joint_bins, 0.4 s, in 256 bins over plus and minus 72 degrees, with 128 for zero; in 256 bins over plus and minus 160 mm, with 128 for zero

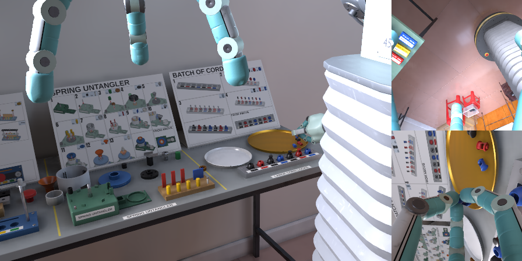R joints -51 -6 38 118 -33 -40 -55, 29 -574 84, 25 -87 -42, 41 49 -77, 5, tips 0 -5 146, 11 7 146, -11 6 146. L joints 122 37 -109 80 -105 118 -91, 538 261 496, 0 0 -100, 0 -100 0, 142, tips 0 82 147, 71 -41 147, -71 -41 147. Torso joints 471. Base. Camera 536 581 553, -12 -93 -34, -99 15 -5

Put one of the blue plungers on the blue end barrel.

127 122 119 114 60 121 154 0 128 128 128 128 128 128 128 128 128 128 128 128 128 128 128 128 255 128 128 128 128 128 128 128 128 128 128 128 128 128
